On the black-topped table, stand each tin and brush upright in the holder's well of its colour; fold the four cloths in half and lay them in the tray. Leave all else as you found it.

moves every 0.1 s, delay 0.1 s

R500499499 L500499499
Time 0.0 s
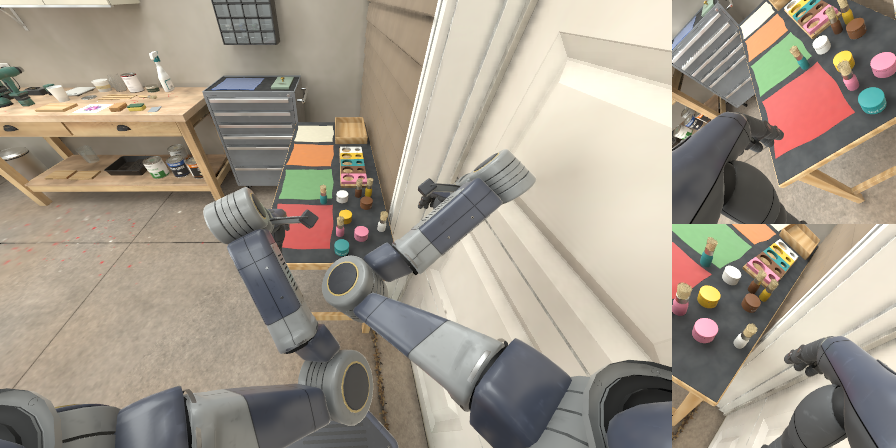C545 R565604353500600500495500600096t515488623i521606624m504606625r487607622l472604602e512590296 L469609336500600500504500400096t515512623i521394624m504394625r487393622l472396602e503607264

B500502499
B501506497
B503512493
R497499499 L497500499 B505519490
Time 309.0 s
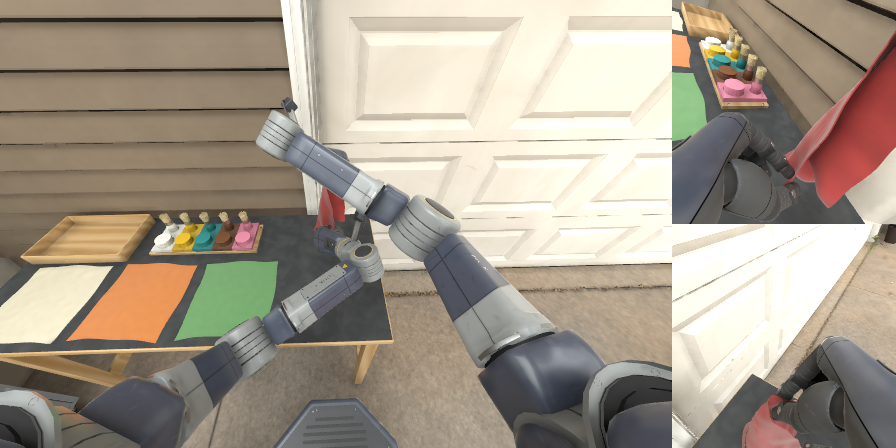C545 R498588382488587549597500524000t511540625i517549625m506545563r490543556l478542551e541571315 L499632371512553584599500486000t515464624i517447626m506456574r490459566l479461560e460621280

Lt500496500i501505499
Lt500495500
Lt500494500i500505499
Lt500492499
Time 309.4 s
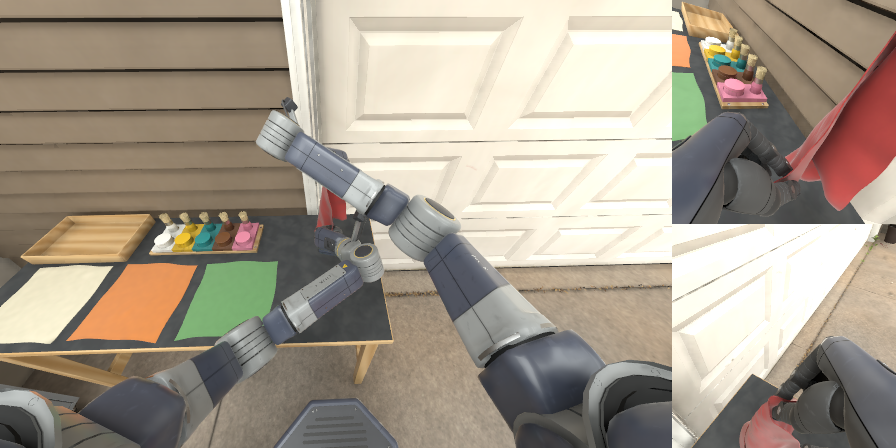C545 R498588382488587549597500524000t511540625i517549625m506545563r490543556l478542551e541571315 L499632371512553584599500486000t515462625i517448626m506456574r490459566l479461560e460621280

Li500502499
Lt501493497i501506498
Lt501489496i502511496m500500497r500500498l500500498
Lt502486495i503515495r500500497l501500497
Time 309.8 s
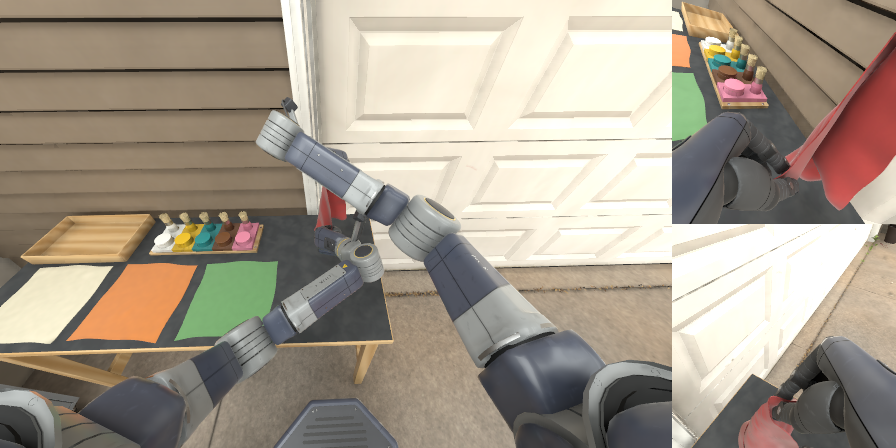C545 R498588382488587549597500524000t511540625i517549625m506545563r490543556l478542551e541571315 L499632371512553584599500486000t515460625i516447626m506456574r490459566l479461560e460621280

Lm500500497
Lm500500497r500500497l501499497
Lm500500497r500500497
Li500513495m500500497l500500498
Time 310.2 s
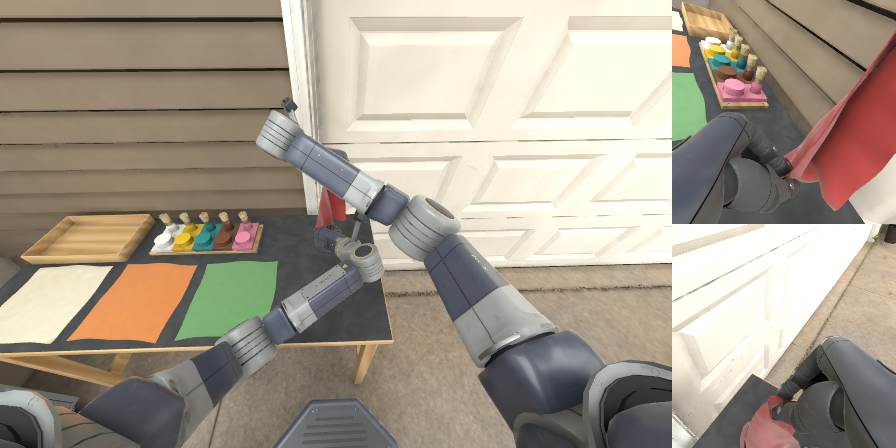C545 R498588382488587549597500524000t511540625i517549625m506545563r490543556l478542551e541571315 L499632371512553584599500486000t516461625i519449626m506456570r490459562l479460556e460621280

Lm500500497r500500497l500500498
Lm500500497l500500498
Lm500500497r500499497l500499498
Lm500500497l500499498
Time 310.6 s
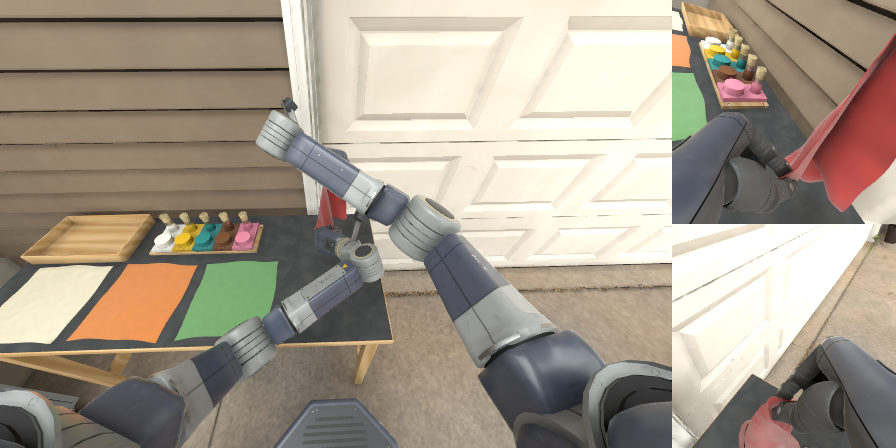C545 R498588382488587549597500524000t511540625i517549625m506545563r490543556l478542551e541571315 L499632371512553584599500486000t515461625i517449625m506456566r490460559l479460553e460621280

Lm500499498
Lm500499498r499499498l500499499
Ll500499499
hold
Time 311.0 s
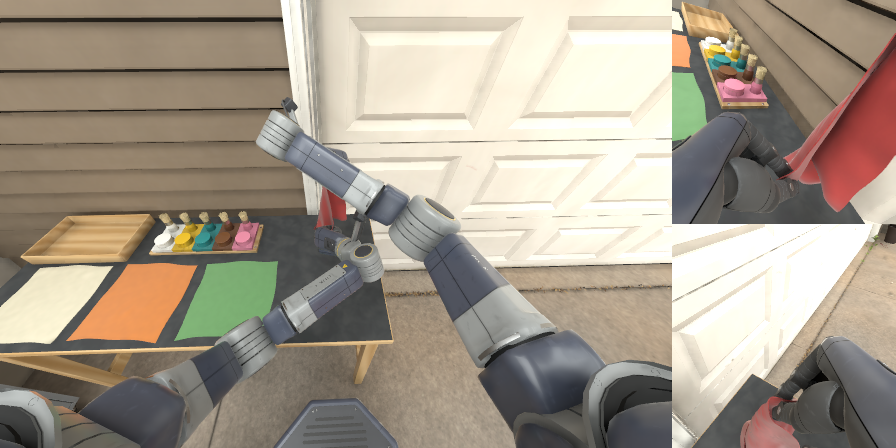C545 R498588382488587549597500524000t511540625i517549625m506545563r490543556l478542551e541571315 L499632371512553584599500486000t515461625i517449625m506455563r490458557l478459552e460621280

Lr500499499
hold
hold
hold
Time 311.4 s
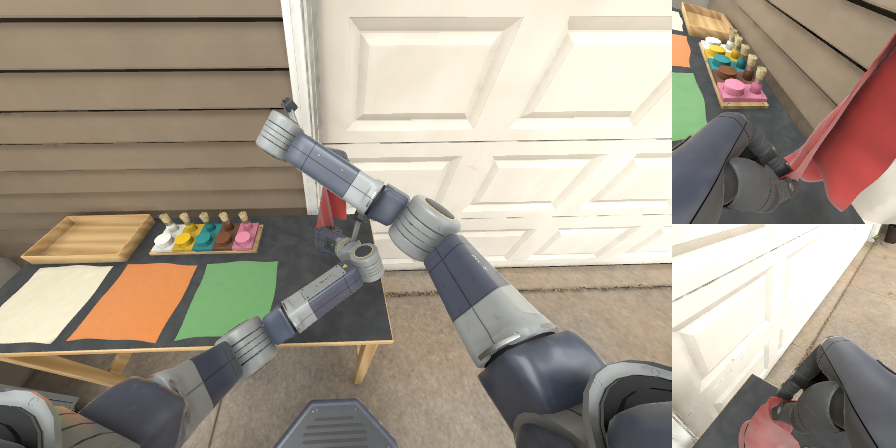C545 R498588382488587549597500524000t511540625i517549625m506545563r490543556l478542551e541571315 L499632371512553584599500486000t515461625i517449625m506455563r490457556l478458551e460621280

R501499499500498500500 L498498498500503500500
R503500499500495500500 L495496498499505501500
R505501499500493500500 L492494497497507501500
R506501499500492500500e517503502 L490493496497510501500
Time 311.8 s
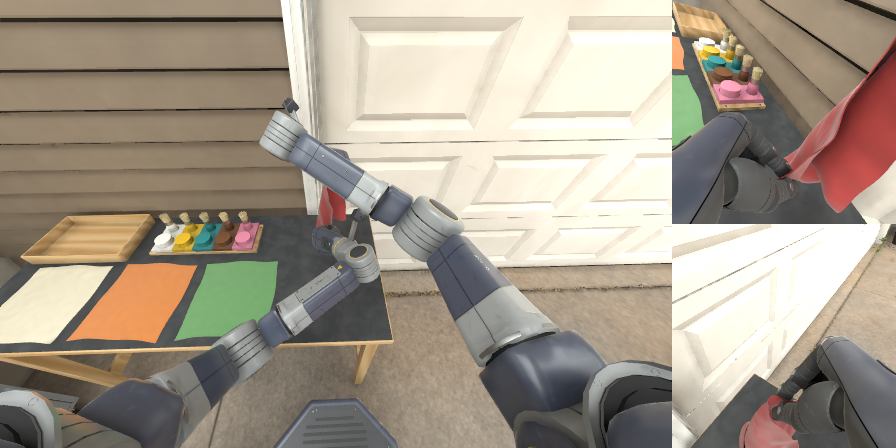C545 R499588382485587548596500529000t511540625i517549625m506545563r490543556l478542551e543572315 L498631371515554582598501481000t515461625i517449625m506455563r490457556l478458551e458622279

R507501499500490500500 L488492496496512502500
R507500499500487500500 L487491496495513503500
R508501499500486500500 L485489495495515503500
R509501500500485500500 L484489495495516502500
